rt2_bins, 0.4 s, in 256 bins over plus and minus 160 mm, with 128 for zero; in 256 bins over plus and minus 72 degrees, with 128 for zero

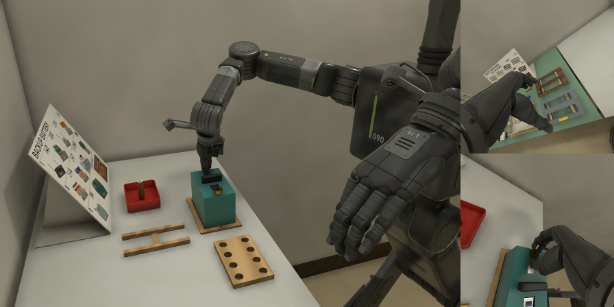R 399 -370 122, 0 0 -100, -42 -91 0, 21, tips 16 28 124, 25 65 125, 6 64 125, -10 43 56, -22 41 51. L 418 282 339, 0 0 -100, -100 0 0, 96, tips 15 12 123, 21 -106 124, 4 -106 125, -13 -107 122, -28 -104 102. Base. Camera 751 561 627, -38 -82 -42, -91 42 0

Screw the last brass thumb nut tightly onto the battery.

0 128 128 129 128 127 200 168 128 125 128 127 132 128 129 134 128 128 126 133 127 127 131 128 128 128 128 128 128 0 128 128 128 128 128 128 128 128 128 128 128 128 128 128 128 128 128 128
